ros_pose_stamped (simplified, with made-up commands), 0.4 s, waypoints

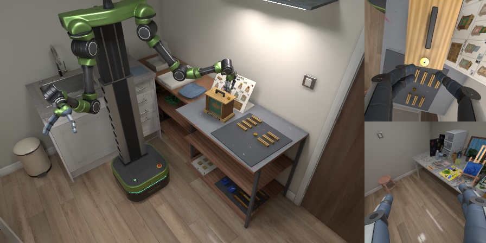R 473 -557 499, 71 -50 -50, -57 -82 0, 126, tips 0 -75 146, 12 74 147, -12 74 147. L 505 639 283, 0 0 -100, -20 98 0, 39, tips 0 29 145, 12 -27 147, -12 -27 146. Base. Camera 1652 -628 1331, -64 45 -63, 60 80 -4
right_pose: {position: {x: 0.4726, y: -0.5573, z: 0.4987}, orientation: {x: 0.827, y: -0.261, z: 0.476, w: 0.150}}
right_gripper: {position: 0.1261}
right_thumb: {thumb_x: 0.0000, thumb_y: -0.0749, thumb_z: 0.1456}
right_index: {index_x: 0.0115, index_y: 0.0737, index_z: 0.1467}
right_middle: {middle_x: -0.0115, middle_y: 0.0737, middle_z: 0.1467}
left_pose: {position: {x: 0.5050, y: 0.6385, z: 0.2827}, orientation: {x: -0.101, y: 0.995, z: 0.000, w: 0.001}}
left_gripper: {position: 0.0389}
left_thumb: {thumb_x: 0.0000, thumb_y: 0.0287, thumb_z: 0.1455}
left_index: {index_x: 0.0115, index_y: -0.0272, index_z: 0.1466}
left_middle: {middle_x: -0.0115, middle_y: -0.0273, middle_z: 0.1464}
base: {forward: 0.0000, left: 0.0000, turn_left: 0.000}

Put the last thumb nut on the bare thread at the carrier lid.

right_pose: {position: {x: 0.4726, y: -0.5574, z: 0.4986}, orientation: {x: 0.826, y: -0.261, z: 0.476, w: 0.150}}
right_index: {index_x: 0.0115, index_y: 0.0736, index_z: 0.1467}
right_middle: {middle_x: -0.0115, middle_y: 0.0736, middle_z: 0.1467}
left_pose: {position: {x: 0.5181, y: 0.5996, z: 0.2797}, orientation: {x: 0.148, y: 0.989, z: -0.001, w: -0.002}}
left_gripper: {position: 0.0392}
left_thumb: {thumb_x: 0.0000, thumb_y: 0.0284, thumb_z: 0.1454}
left_index: {index_x: 0.0115, index_y: -0.0272, index_z: 0.1465}
left_middle: {middle_x: -0.0115, middle_y: -0.0275, middle_z: 0.1464}
